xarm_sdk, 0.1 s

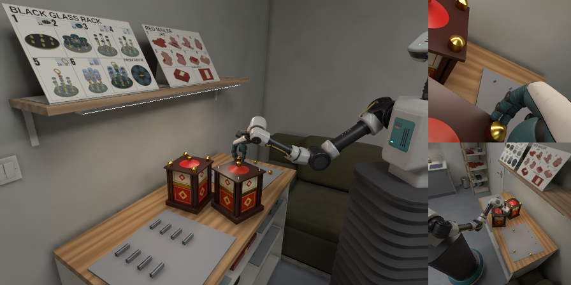R 593 -354 237, -1 0 -100, 54 -84 -1, 29, tips 15 25 125, 23 68 126, 6 69 126, -10 41 66, -22 40 59. Base. Camera 790 782 724, -5 -94 -33, -100 6 0
arm.set_servo_cartesian([593.3, -354.0, 236.5, -179.6, 0.3, 32.5])
arm.set_gripper_position(257)
arm.move_thumb(14.8, 24.6, 124.6)
arm.move_index(23.4, 68.5, 125.6)
arm.move_middle(6.5, 68.7, 125.6)
arm.move_ring(-9.9, 40.7, 65.5)
arm.move_little(-21.7, 39.7, 58.7)
base.move(0.0, 0.0, 0.0)

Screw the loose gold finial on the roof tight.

arm.set_servo_cartesian([593.7, -354.1, 236.6, -180.0, 0.1, 61.0])
arm.set_gripper_position(259)
arm.move_thumb(14.5, 24.7, 124.6)
arm.move_index(23.4, 68.4, 125.6)
arm.move_middle(6.5, 68.4, 125.8)
arm.move_ring(-10.0, 40.8, 65.9)
arm.move_little(-20.7, 38.7, 59.7)
base.move(0.0, 0.1, 0.0)
